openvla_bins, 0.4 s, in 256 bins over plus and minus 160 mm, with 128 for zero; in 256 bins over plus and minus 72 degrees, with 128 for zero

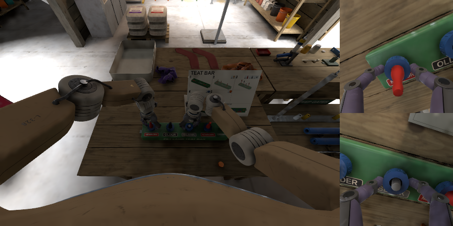R 113 80 734, 0 54 84, 98 -19 12, 44, tips 0 -32 146, 0 29 146. L -109 78 735, -1 54 84, 93 32 -20, 44, tips 0 32 146, 0 -28 146. Base. Head 0 57. Camera 738, 0 -54 -84

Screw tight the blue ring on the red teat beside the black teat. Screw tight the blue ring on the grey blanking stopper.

128 128 128 128 97 79 123 128 123 128 128 135 128 128 128 128 128 97 79 123 128 133 128 128 121 128 128 128 128 128 128
